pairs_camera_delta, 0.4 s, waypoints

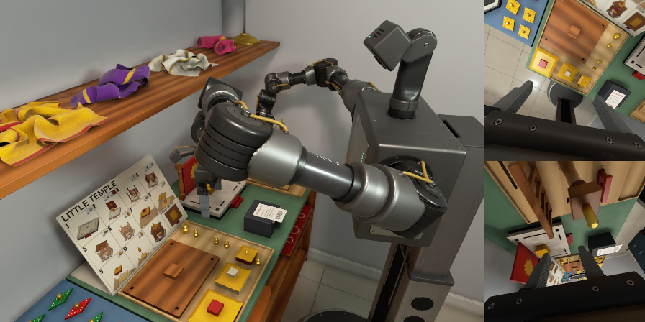R 63 -87 1493, -25 97 -3, 90 22 -37, 50. L -80 100 871, 0 86 51, 19 -50 84, 110. Base. Camera 884, 0 -86 -51

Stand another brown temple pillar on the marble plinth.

R: position x=+48 y=+7 z=+24 rotation rx=-0.1 ry=+0.0 rz=-0.3 | L: position x=+0 y=+0 z=+0 | base forward=+0 left=+0 turn_left=+0.0
